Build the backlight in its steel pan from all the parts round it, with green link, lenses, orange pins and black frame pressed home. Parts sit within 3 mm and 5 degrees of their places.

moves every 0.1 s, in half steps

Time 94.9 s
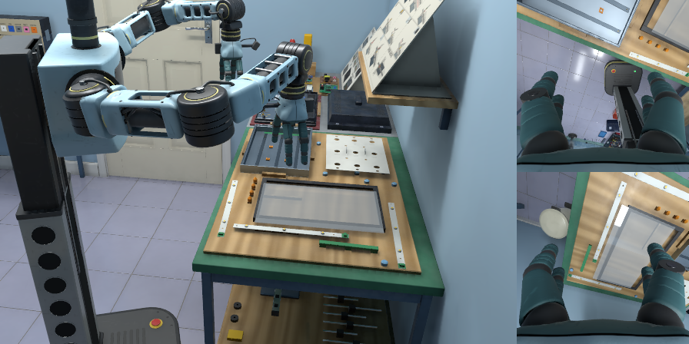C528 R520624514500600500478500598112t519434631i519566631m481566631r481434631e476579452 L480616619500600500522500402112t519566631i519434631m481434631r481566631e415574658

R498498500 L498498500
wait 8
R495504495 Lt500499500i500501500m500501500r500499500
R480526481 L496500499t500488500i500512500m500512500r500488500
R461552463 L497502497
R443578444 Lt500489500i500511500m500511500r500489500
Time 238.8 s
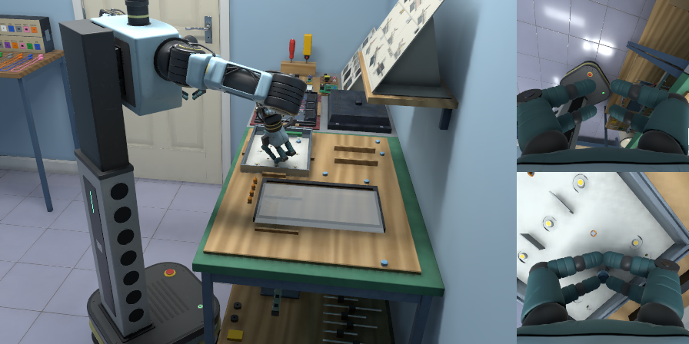C528 R522684617521596517560501420000t519494608i519507608m481512609r481489609e517599539 L434666712500600500599500511015t519516609i519485609m481485609r481516609e360593721

R498510498
R498510498
R500510500
R500508500
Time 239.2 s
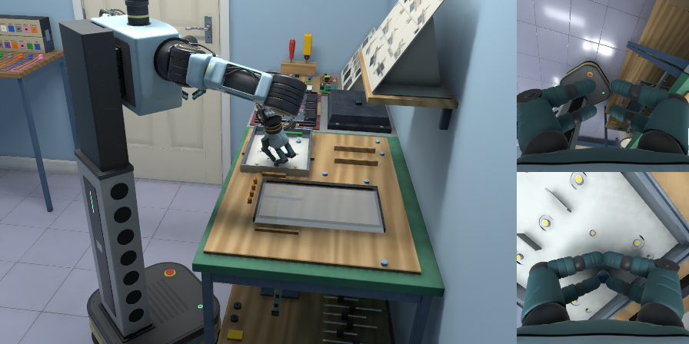C528 R522686617521596517560501420000t519494608i519507608m481512609r481489609e518600539 L434666712500600500599500511015t519516609i519485609m481485609r481516609e360593721

R498506500
R498506498
hold
hold
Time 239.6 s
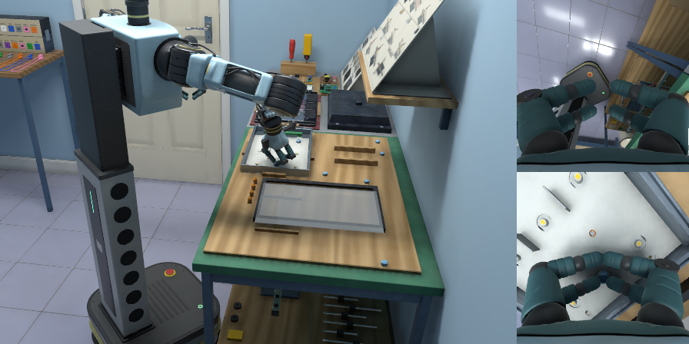C528 R522687617521596517560501420000t519494608i519507608m481512609r481489609e518600540 L434666712500600500599500511015t519516609i519485609m481485609r481516609e360593721

Rm500497498
hold
hold
R498508500
R498518500
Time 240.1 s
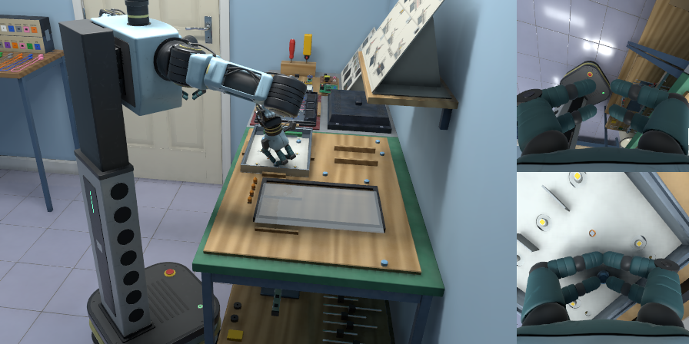C528 R522687617521596517560501420000t519494608i519507608m481512609r481489609e518600540 L434666712500600500599500511015t519516609i519485609m481485609r481516609e360593721

R498526498
R500528498
R500526498
R500522498
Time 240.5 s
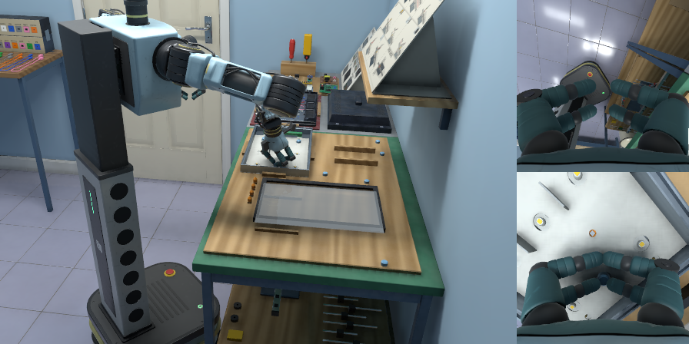C528 R522689618521596517560501420000t519494608i519507608m481512606r481489606e518601541 L434666712500600500599500511015t519516609i519485609m481485609r481516609e360593721

R499508496
R499494496m500496502
R499492496
hold
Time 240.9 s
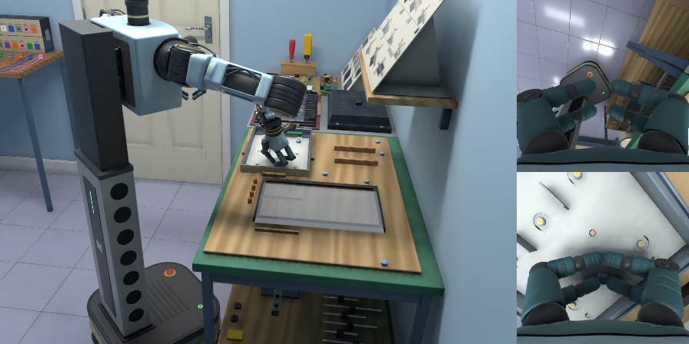C528 R522688617521596517560501420000t519494608i519507608m481512608r481489608e518601540 L434666712500600500599500511015t519516609i519485609m481485609r481516609e360593721

hold
hold
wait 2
Rt500499500i500500499m500498499r500502499
Rt500493501i500506501m500503500r500497500
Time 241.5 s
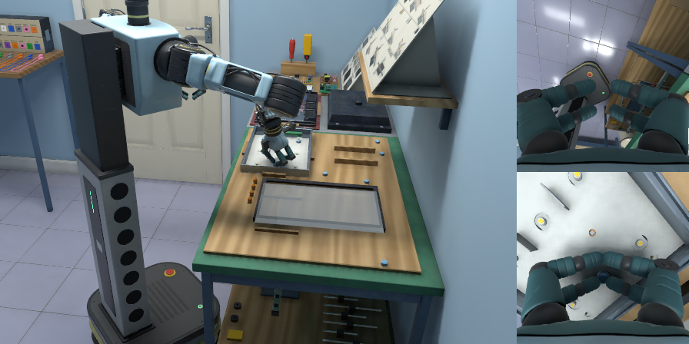C528 R522688617521596517560501420000t519493608i519507608m481511609r481489609e517601540 L434666712500600500599500511015t519516609i519485609m481485609r481516609e360593721

Rt500487501i500513501m500509500r500491500
Rt500486500i500515500m500511500r500489500
Rt500490500i500511500
Rm500505500
